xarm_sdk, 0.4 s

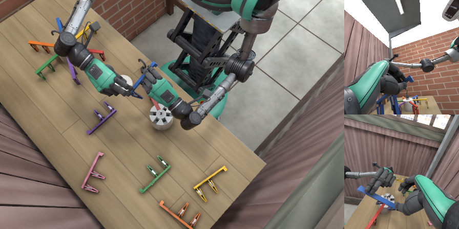R 529 85 244, -39 35 -85, 22 94 28, 32, tips 15 23 125, 24 70 125, 6 70 126, -10 40 66, -21 39 60. L 429 99 233, -22 -94 -27, -31 33 -89, 3, tips 16 -39 124, 20 -58 126, 3 -56 125, -10 -40 66, -21 -39 60. Base. Camera 700 475 1023, -25 -25 -94, -71 71 0
right.set_servo_cartesian([529.3, 85.0, 243.7, 162.0, -26.2, 175.0])
right.set_gripper_position(286)
right.move_thumb(15.2, 23.0, 124.6)
right.move_index(23.6, 70.4, 125.2)
right.move_middle(6.1, 70.2, 125.6)
right.move_ring(-10.1, 40.0, 66.3)
right.move_little(-21.4, 39.0, 59.6)
left.set_servo_cartesian([429.0, 99.2, 233.4, -106.9, -21.3, 173.4])
left.set_gripper_position(25)
left.move_thumb(15.5, -39.3, 124.5)
left.move_index(20.1, -58.0, 126.3)
left.move_middle(3.3, -56.3, 125.4)
left.move_ring(-9.8, -40.0, 66.3)
left.move_little(-21.3, -39.1, 59.8)
base.move(0.0, 0.0, 0.0)

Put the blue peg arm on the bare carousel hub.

right.set_servo_cartesian([529.3, 86.0, 242.7, 162.1, -26.2, 174.8])
right.set_gripper_position(289)
right.move_thumb(14.7, 22.8, 124.3)
right.move_index(22.8, 69.8, 125.2)
right.move_middle(5.5, 70.2, 125.6)
right.move_ring(-10.2, 40.1, 65.9)
right.move_little(-21.1, 39.2, 59.5)
left.set_servo_cartesian([429.7, 101.0, 231.7, -107.0, -21.3, 173.4])
left.set_gripper_position(0)
left.move_thumb(15.1, -52.2, 119.8)
left.move_index(19.9, -50.1, 123.7)
left.move_middle(4.1, -49.2, 121.8)
left.move_ring(-9.8, -40.0, 66.8)
left.move_little(-20.6, -39.1, 59.5)
base.move(0.1, 0.0, 0.0)
